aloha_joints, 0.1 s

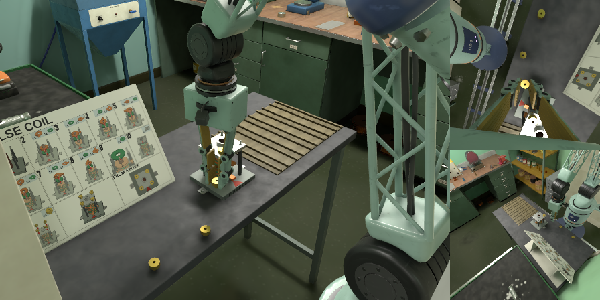R joints 15 10 136 0 33 -107, 471 -117 115, 0 0 -100, 100 3 0, 23. Torso joints 15. Base. Camera 57 509 693, 44 -71 -55, -85 -53 0
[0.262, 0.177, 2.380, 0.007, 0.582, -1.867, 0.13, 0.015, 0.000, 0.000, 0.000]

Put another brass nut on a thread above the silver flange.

[0.296, 0.173, 2.270, -0.004, 0.702, -2.136, 0.08, 0.015, 0.000, 0.000, 0.000]
